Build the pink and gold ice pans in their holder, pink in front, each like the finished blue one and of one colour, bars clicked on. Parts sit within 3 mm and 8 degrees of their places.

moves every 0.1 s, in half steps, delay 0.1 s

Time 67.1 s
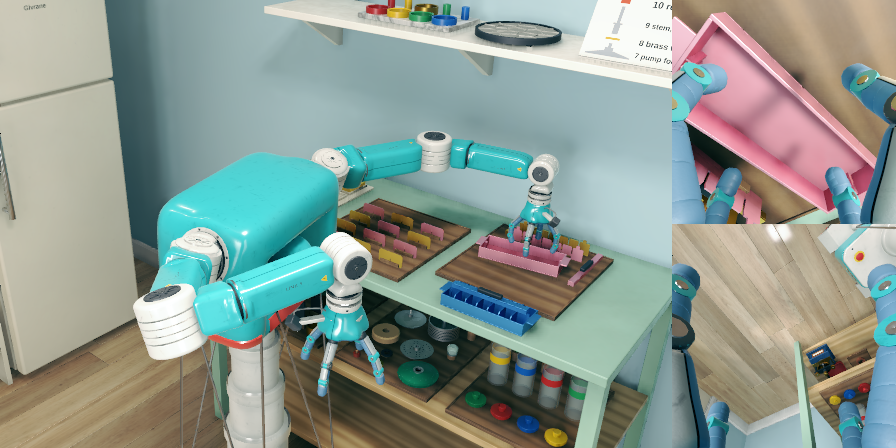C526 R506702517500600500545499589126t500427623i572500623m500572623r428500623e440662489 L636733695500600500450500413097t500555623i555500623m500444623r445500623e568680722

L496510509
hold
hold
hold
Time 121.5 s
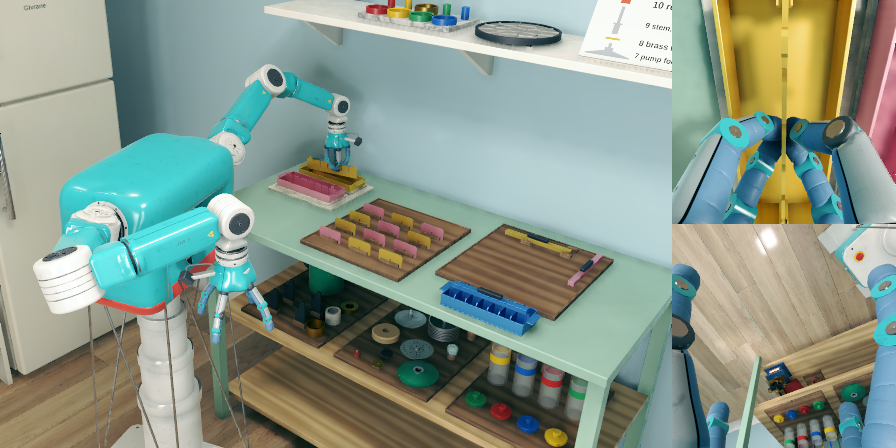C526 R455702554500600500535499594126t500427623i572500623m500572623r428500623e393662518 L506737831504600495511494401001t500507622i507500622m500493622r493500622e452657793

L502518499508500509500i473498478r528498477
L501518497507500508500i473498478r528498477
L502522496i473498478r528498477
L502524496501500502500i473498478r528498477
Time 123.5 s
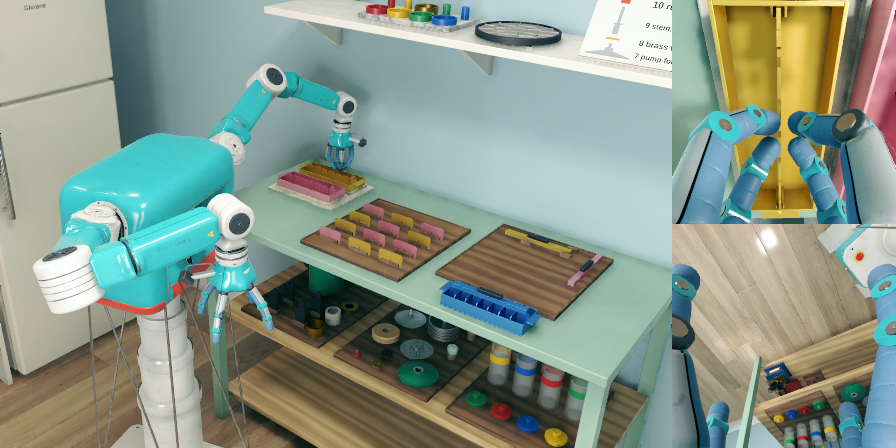C526 R455702554500600500535499594126t500427623i572500623m500572623r428500623e393662518 L509733825497600501511501401014t500514622i514500623m500486622r486500623e451655792

L537492401499500498500
L536498397i501500500r499500500
L539498398499500498500
L539498398499502498500
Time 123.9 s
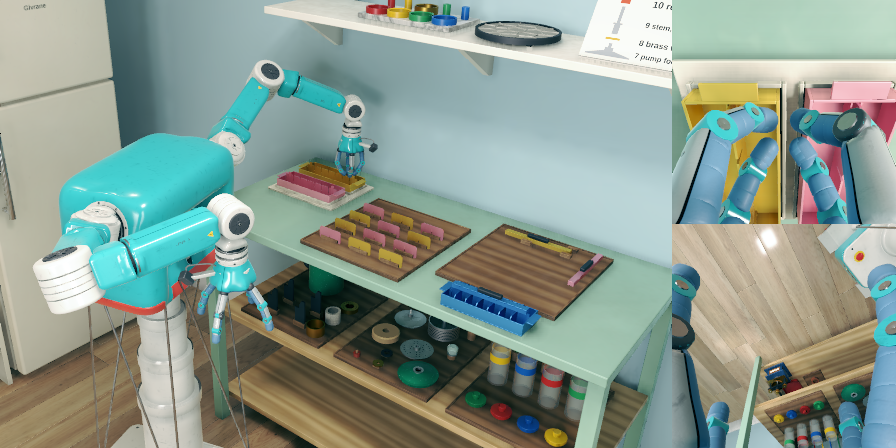C526 R455702554500600500535499594126t500427623i572500623m500572623r428500623e393662518 L517731806498600501511501401017t500515623i515500623m500485623r485500623e451654792

L539500398499502498500
L537504401499500498500
L534510405498500497500
L525522429
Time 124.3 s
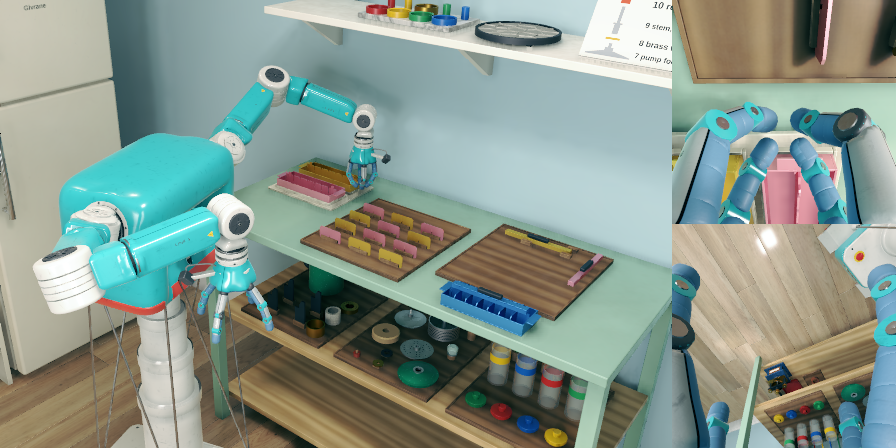C526 R455702554500600500535499594126t500427623i572500623m500572623r428500623e393662518 L526732781499600500510501401017t500515623i515500623m500485623r485500623e459660791

L514534461
L505528485
hold
hold
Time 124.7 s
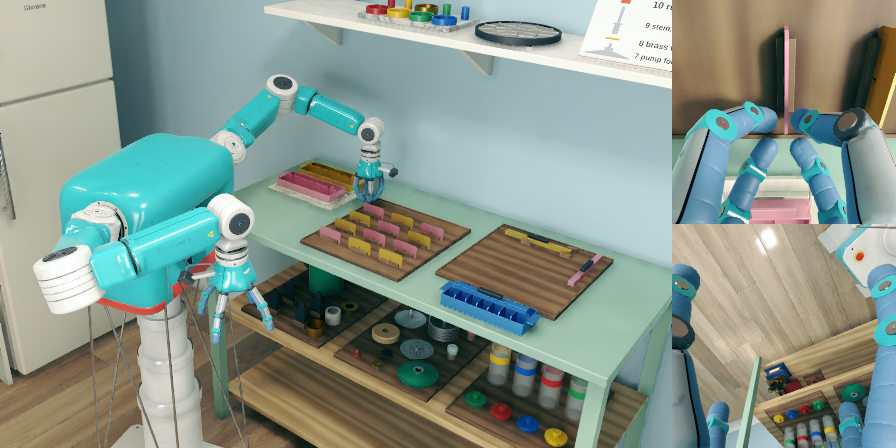C526 R455702554500600500535499594126t500427623i572500623m500572623r428500623e393662518 L530738773500600500510500401017t500515623i515500623m500485623r485500623e462664791

hold
hold
hold
hold
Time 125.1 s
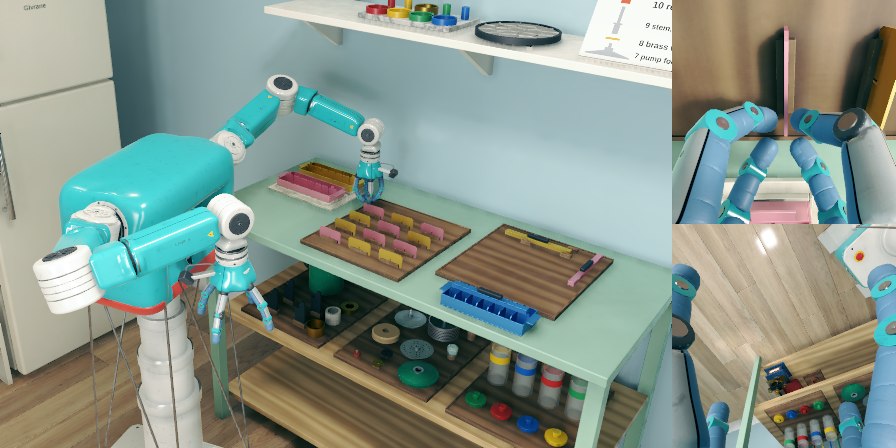C526 R455702554500600500535499594126t500427623i572500623m500572623r428500623e393662518 L529738774500600500510500401017t500515623i515500623m500485623r485500623e462664791

L497512499t500496500i496500500m500504500r504500500
L496526500t500495500i495500500m500505500r505500500
L496522500t500495500m500505500r505500500
L497508499t500495500i495500500m500505500r505500500
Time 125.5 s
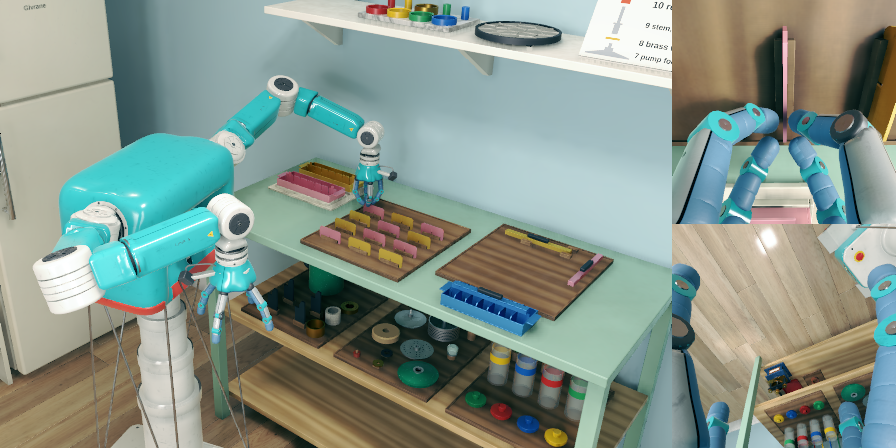C526 R455702554500600500535499594126t500427623i572500623m500572623r428500623e393662518 L529742774500600500510500401011t500512623i512500623m500488623r488500623e463665791

Lt500495500i495500500m500505500r505500500
L500498500i495500500m500506500r505500500
Lt500496498i494500497m500506497r506500497
Lt500488492i482500488m500518488r518500488
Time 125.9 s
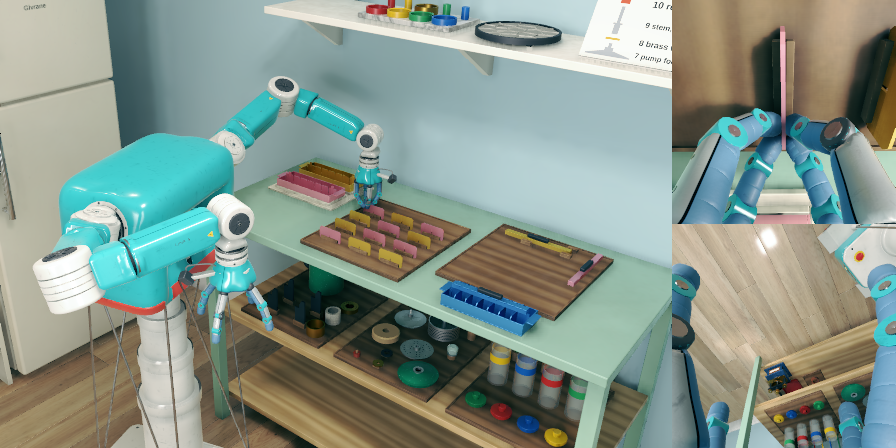C526 R455702554500600501535499594126t500427623i572500623m500572623r428500623e393662518 L529742773500600500510500401005t500509624i510500624m500490624r491500624e463665791

Lt500481486i473500479m500527478r527500479
L498496501t500479484i471500476m500529475r529500476
L498490501t500480485i472500477m500528477
L498472501
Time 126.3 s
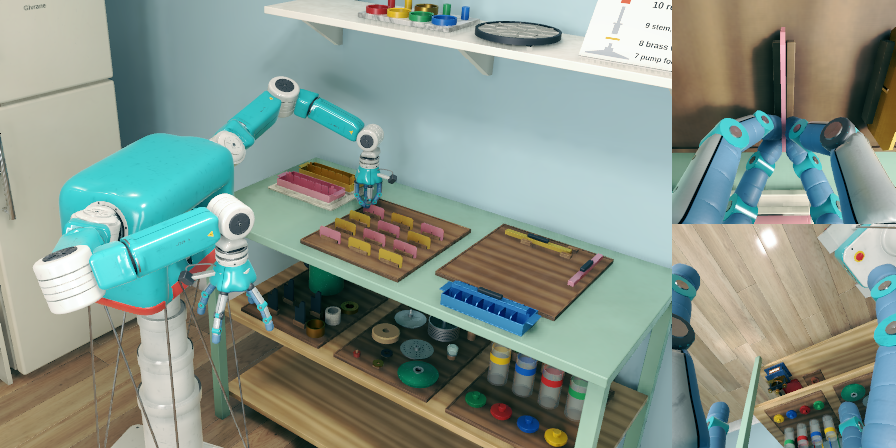C526 R455703554500600501535499594126t500427623i572500623m500572623r428500623e393662518 L529742773500600500510500401000t500507622i507500622m500493622r493500622e463665791

L498452501t500481486
L493438504500496500500
L484434512500488500500
L469448523500478500500
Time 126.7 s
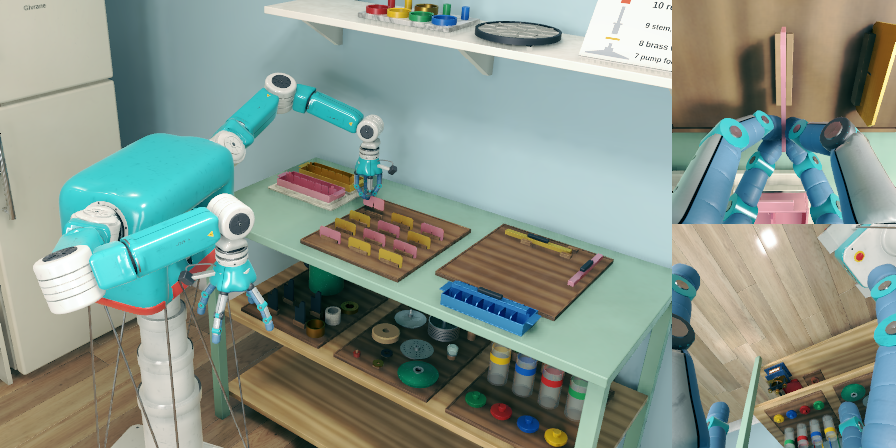C526 R455702554500600500535499594126t500427623i572500623m500572623r428500623e393662518 L528734774500600500512500401000t500507622i507500622m500493622r493500622e461662791

L457468533500470500500
L452486536500466500500e454466504
L451494539500464500500
L451498539500464500500
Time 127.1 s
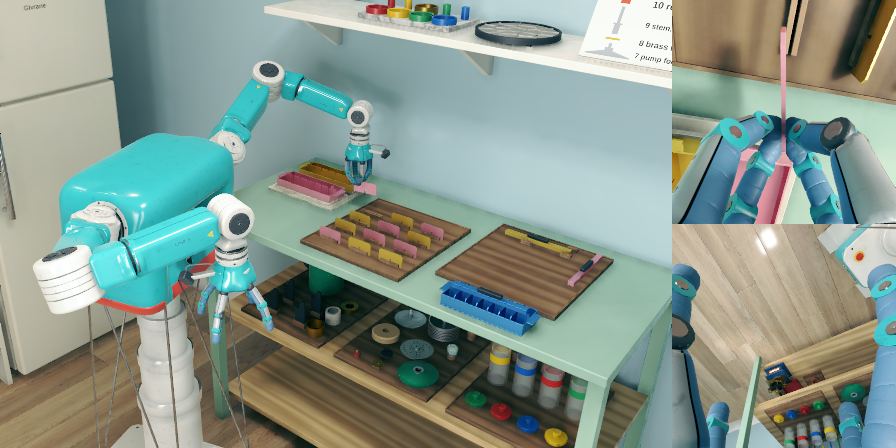C526 R455702554500600501535499594126t500427623i572500623m500572623r428500623e393662518 L519726781500600500535500406000t500507622i507500622m500493622r493500622e449652792

L450498537501464502500
L452496536500466500500
L451498539500466500500
L450498537500464500500
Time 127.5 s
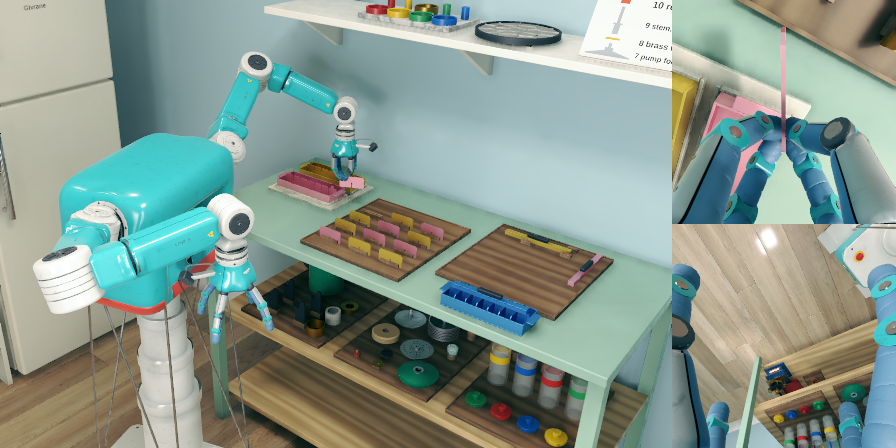C526 R455703554500600501535499594126t500427623i572500623m500572623r428500623e393662518 L509726788500600500556500417000t500507622i507500622m500493622r493500622e442647791

L450498537500464500500
L450496537500466500500
L452496536501466502500
L453498538501464502500
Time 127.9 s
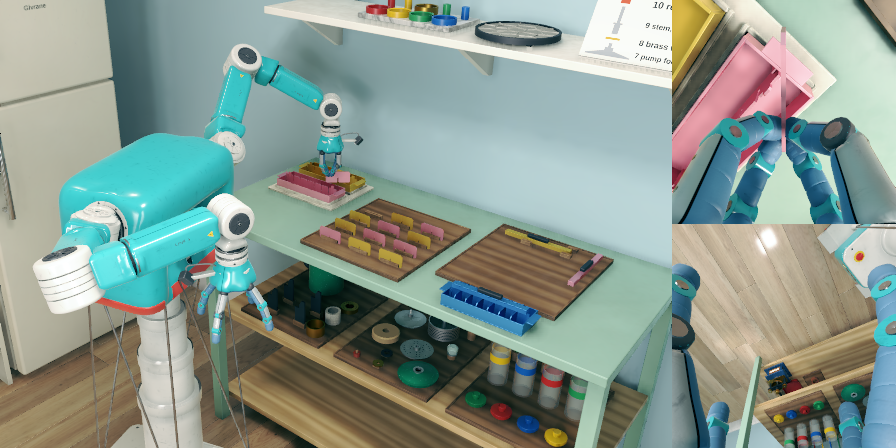C526 R455702554500600500535499594126t500427623i572500623m500572623r428500623e393662518 L497726797500600500578500438000t500507622i507500622m500493622r493500622e432640788

L451498539500464500500
L450498537500466500500
L450496537500466500500
L451498539500464500500
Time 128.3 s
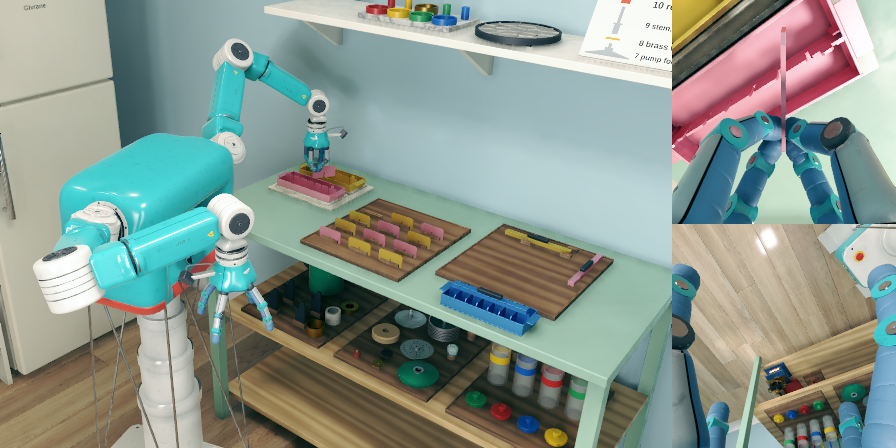C526 R455702554500600500535499594126t500427623i572500623m500572623r428500623e393662518 L486726805500600500592500461000t500507622i507500622m500493622r493500622e427636785

L451498539500464500500e475494494
L452498536500466500500
L452498536500466500500
L452500536501466502500
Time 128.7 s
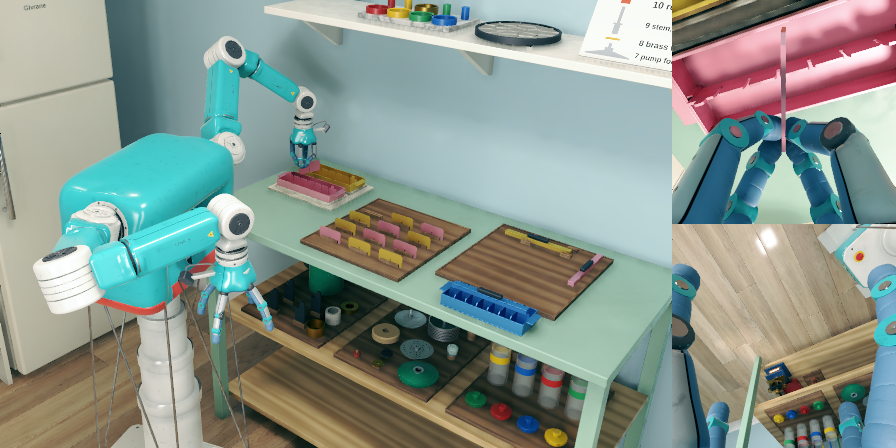C526 R455702554500600500535499594126t500427623i572500623m500572623r428500623e393662518 L476726813500600500599500487000t500507622i507500622m500493622r493500622e422634784

L453506535501468502500
L465516528502474499500
L476522519502482499500
L489516509
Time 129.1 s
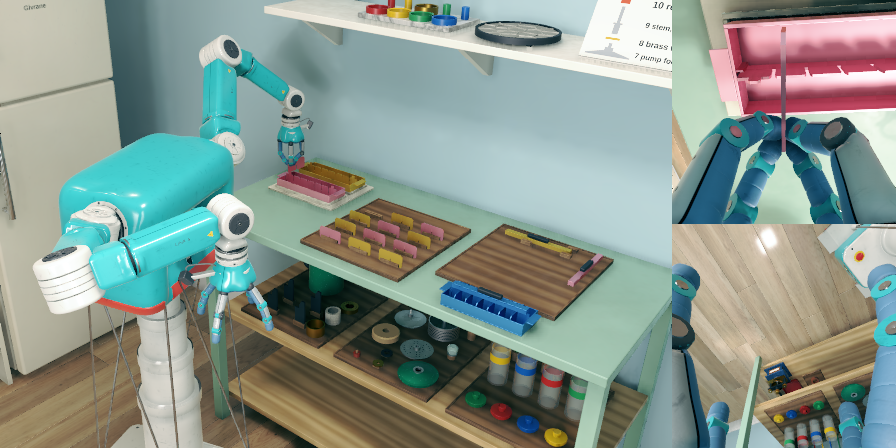C526 R455702554500600501535499594126t500427623i572500623m500572623r428500623e393662518 L468728819500600500600500508000t500507622i507500622m500493622r493500622e420634783

hold
hold
hold
L497504495498500501500
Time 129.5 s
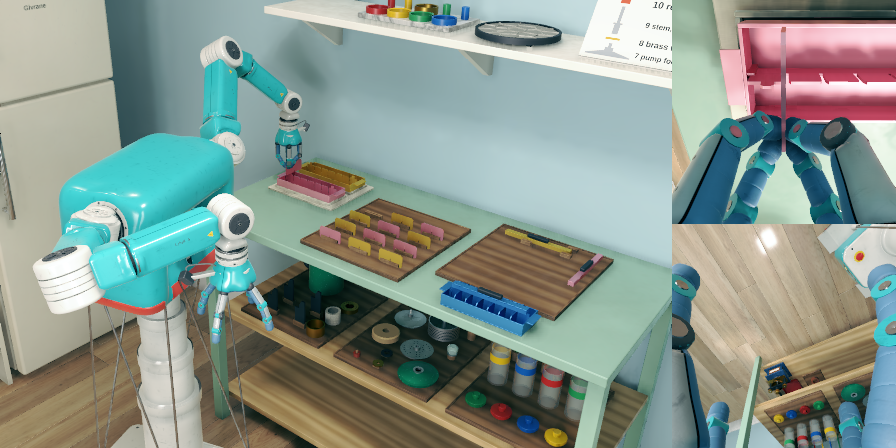C526 R455702554500600501535499594126t500427623i572500623m500572623r428500623e393662518 L466731821500600500599500511000t500507622i507500622m500493622r493500622e421634784

L498508492
L499514494
L499516498
L498518501
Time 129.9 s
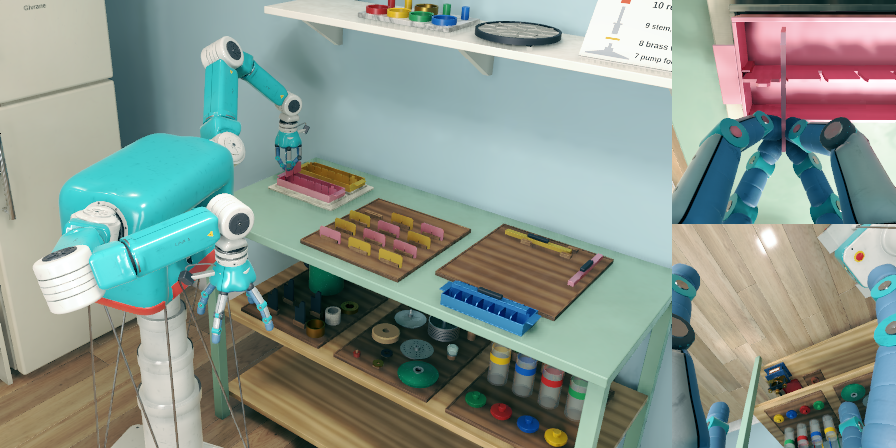C526 R455702554500600501535499594126t500427623i572500623m500572623r428500623e393662518 L466734819499600500599501511000t500507622i507500622m500493622r493500622e422635785

L498518501
L498522501
L500522500
L500518500
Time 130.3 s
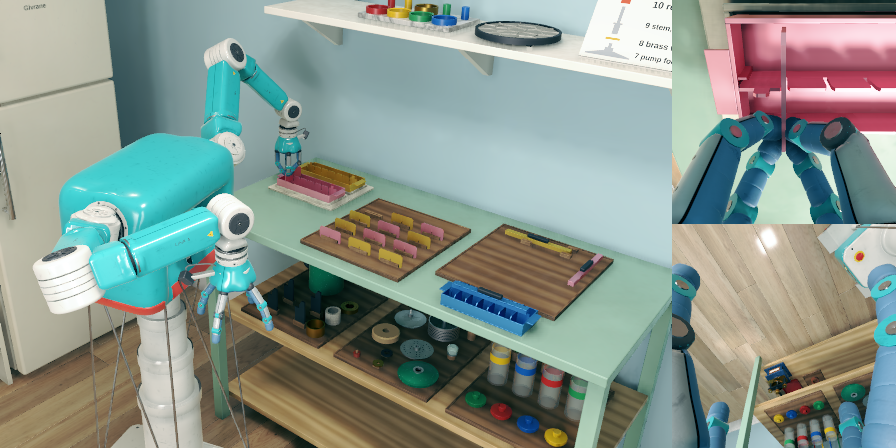C526 R455702554500600501535499594126t500427623i572500623m500572623r428500623e393662518 L466738819499600500599501511000t500507622i507500622m500493622r493500622e424637786

L500510500
hold
L500500500
hold
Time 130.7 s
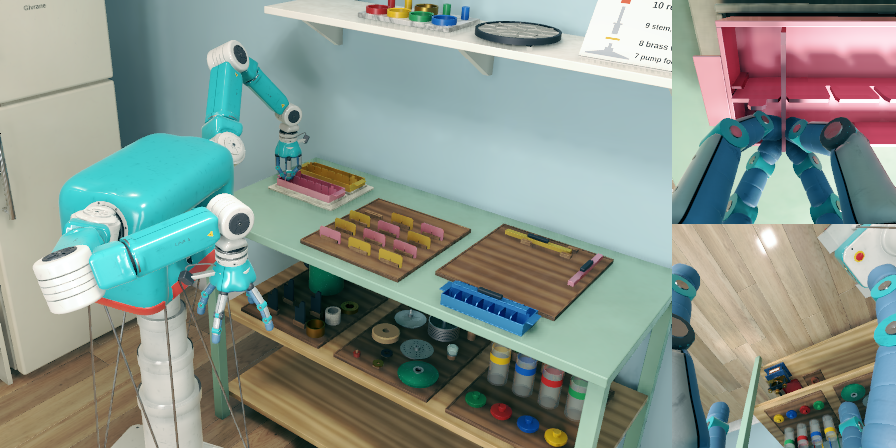C526 R455702554500600500535499594126t500427623i572500623m500572623r428500623e393662518 L466741819499600500599501511000t500507622i507500622m500493622r493500622e425638787

L498498501
hold
L500498500t500489493i483500489m500517489r517500489
L500504500t500499499i498500499m500502499r502500499
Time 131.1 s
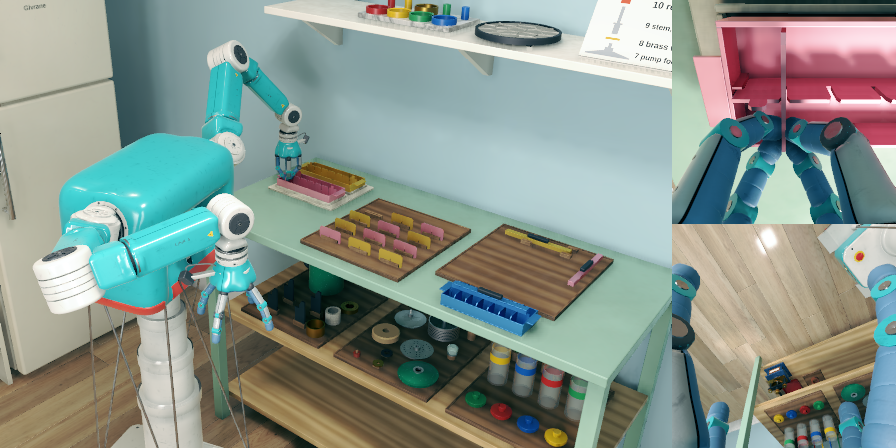C526 R455702554500600500535499594126t500427623i572500623m500572623r428500623e393662518 L466741819499600500599501511000t500507622i507500622m500493622r493500622e425638787

Lt500501500i501500500m500499500r499500500
Lt500502500i502500500m500498500r498500500
L498488501t500503499i503500499m500497499r497500499
L500472500t500505500i505500500m500494500r494500500
